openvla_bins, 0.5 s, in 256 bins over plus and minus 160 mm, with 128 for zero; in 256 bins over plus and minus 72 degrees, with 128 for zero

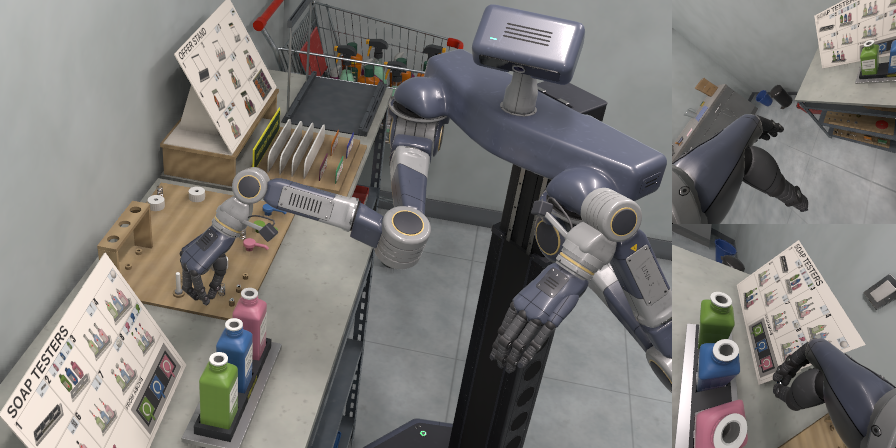R -253 139 1698, -6 82 57, -79 31 -53, 1, tips 15 36 124, 24 52 126, 7 53 125, -10 42 58, -22 41 53. L 293 182 1357, -6 82 57, 80 -31 52, 96, tips 15 12 123, 21 -106 124, 4 -106 125, -13 -107 122, -28 -104 102. Base. Camera 1286, 6 -82 -57

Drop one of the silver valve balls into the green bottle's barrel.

150 165 37 129 117 121 1 128 128 128 128 128 128 128 128 128 128 128 128 128 128 128 128 128 128 128 128 128 255 128 128 128 128 128 128 128 128 128 128 128 128 128 128 128 128 128 128
